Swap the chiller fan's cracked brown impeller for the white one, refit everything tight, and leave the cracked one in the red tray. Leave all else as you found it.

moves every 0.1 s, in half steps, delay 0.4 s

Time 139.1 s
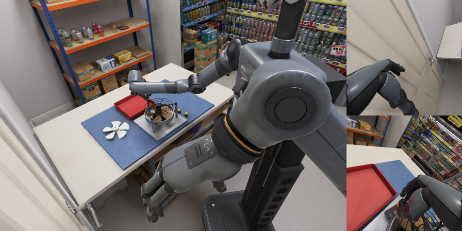C540 R449696532500600500553500585027t517524624i525567625m506567624r487540567e525649489 L501582296500600500599500512096t517513622i529394623m506393625r482393621e591594284

R500498500500480500500t500503499i500499499m500499499
R499500498500456500500t500509498i500497498m500498498r500500498e542530524
R499500498500432500500t501512498i500495498m500496498r500500497
R499500498500410500500t500512498i499494498m500494498
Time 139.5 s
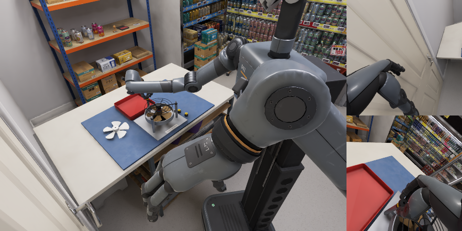C540 R449696532501600500562500578021t517524624i525560625m506562625r487540567e519645487 L501581297500600500599500512096t517513622i529394623m506393625r482393621e591594284

R500500500500400500500i499493498r500500497
R502500499500398500500t500513497i499492498m500493497r500500497e592518563
R502500499500398500500t500515495i499492497r500500497
R502502499500396500500t500516495i499491496m500492496r500500497
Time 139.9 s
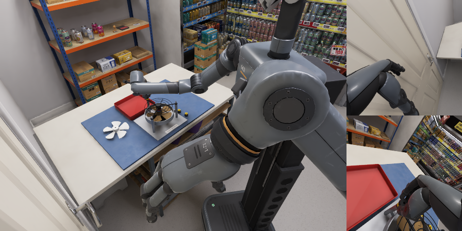C540 R449696532501600500536500593017t518527623i525560624m506562624r487540565e528651491 L501582297500600500599500512096t517513622i529394623m506393625r482393621e591594284

R502502499497396500500i499491497
R502500499497398500500r500501497e556466568
R502500499498398501500
R503500500498398501500
